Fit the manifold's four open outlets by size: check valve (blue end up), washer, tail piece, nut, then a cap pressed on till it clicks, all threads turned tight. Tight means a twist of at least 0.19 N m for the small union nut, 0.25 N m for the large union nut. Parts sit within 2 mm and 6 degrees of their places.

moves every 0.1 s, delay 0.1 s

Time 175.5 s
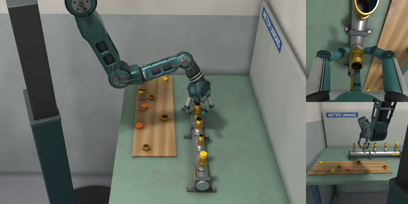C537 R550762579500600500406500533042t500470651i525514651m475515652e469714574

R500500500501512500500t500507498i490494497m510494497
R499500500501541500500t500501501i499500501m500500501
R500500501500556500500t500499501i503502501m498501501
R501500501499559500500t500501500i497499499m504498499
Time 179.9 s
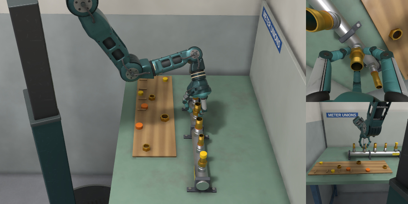C537 R550762580500600500457500590036t500473652i524514652m478513653e480709579

R499500499501443500500t500497500i502501500m498501499
R500500500500442500500t500497500i503502500m497501500
R501500500500451499500t500503501i497498501m501500500
R501500500500467498500i497498501m501500500
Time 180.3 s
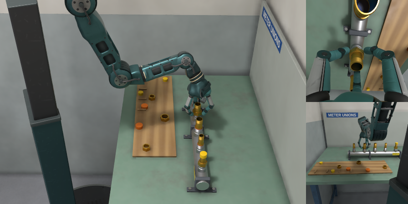C537 R550762579499600499406499533043t500469652i525515652m475515653e470713575

R500500500501495499500
R499500500501528500500t500505500i495497500
R500500501501550500500t500502499i498499499m501499499
R501500501500558500500t500506498i494497498m506496498
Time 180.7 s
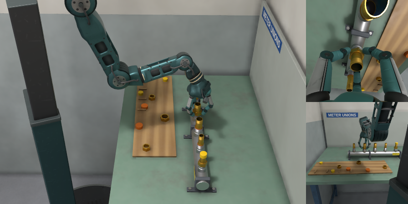C537 R550762579500600500409500541037t500473653i522513653m475514653e469714574

R501500501499559500500t500509496i490494495m511494496
R501500501499559500500t500511496i487492494m513493495
R501499500499537500500t500505498i493496497m506497498
R501499500500498500500t500499500i501500500m499501500
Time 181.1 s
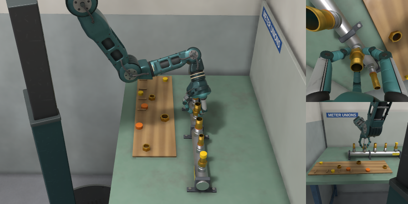C537 R550762579500600500467500594034t500475652i522513653m477513652e479710579

R501499500500465501500t500498500i501501500m498501500
R499500500500449501500t500497500i501501500m497502500
R499500500500443500500t500497500i502501500m497502500
R500500500501442499500t500496500i504502500m496502500
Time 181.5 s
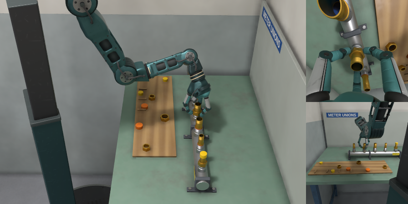C537 R550762580499600500426499567039t500472652i524514653m475514652e475711577

R501500499500451499500t500505500i495497499m503498500
R500500499500467499500t500501500i499499499m503498500
R500500499500496500500t500499500
R499500500500528500500m504498500
